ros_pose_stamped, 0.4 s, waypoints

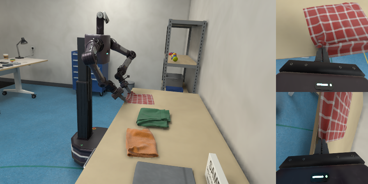R 367 -222 826, 66 27 -70, 65 26 71, 2. L 370 36 824, 63 -11 -77, -16 -99 0, 2. Base. Camera 666 -1842 1417, -11 95 -29, 99 13 6
right_pose: {position: {x: 0.3670, y: -0.2223, z: 0.8257}, orientation: {x: 0.514, y: 0.766, z: 0.322, w: 0.215}}
right_gripper: {position: 0.0018}
left_pose: {position: {x: 0.3703, y: 0.0358, z: 0.8244}, orientation: {x: 0.937, y: -0.077, z: 0.340, w: 0.029}}
left_gripper: {position: 0.0024}
base: {forward: 0.0000, left: 0.0000, turn_left: 0.000}

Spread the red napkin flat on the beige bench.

right_pose: {position: {x: 0.3635, y: -0.2229, z: 0.8267}, orientation: {x: 0.514, y: 0.765, z: 0.323, w: 0.217}}
right_gripper: {position: 0.0000}
left_pose: {position: {x: 0.3673, y: 0.0358, z: 0.8258}, orientation: {x: 0.936, y: -0.077, z: 0.343, w: 0.028}}
left_gripper: {position: 0.0000}
base: {forward: -0.0014, left: 0.0000, turn_left: 0.000}
